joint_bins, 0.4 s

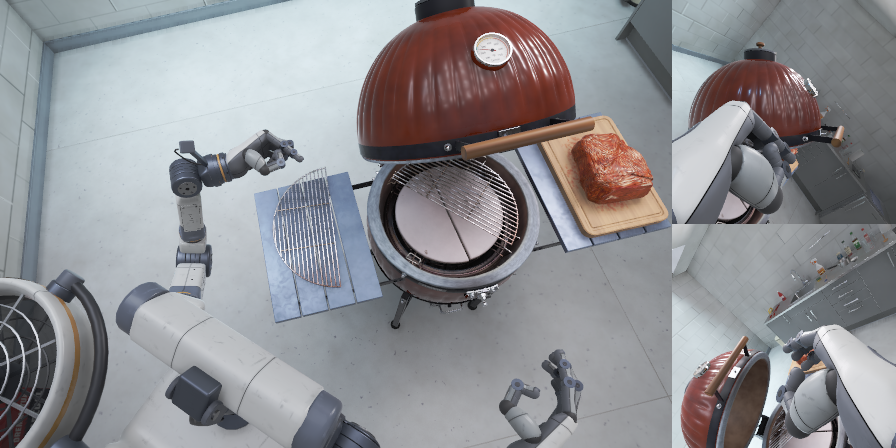R joints -12 50 87 137 91 -82 89, 309 -341 1453, 74 65 -18, 66 -75 4, 40, tips 21 44 80, 21 100 125, 4 97 125, -12 88 119, -33 98 96. L joints 32 34 19 122 -102 76 -105, 451 173 1424, 24 -96 -12, -97 -24 -1, 0, tips 21 -44 80, 18 -48 125, 6 -44 74, -10 -40 66, -22 -38 60. Torso joints 771. Camera 144 -170 2108, 30 27 -91, 53 -84 -7

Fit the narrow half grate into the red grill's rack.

128 128 128 128 128 128 128 109 128 128 128 128 128 128 128 129 128 128 132 129 128 131 128 129 128 128 128 128 128 128 0 128 128 128 128 128 128 128 128 128 128 128 128 128 128 128 99
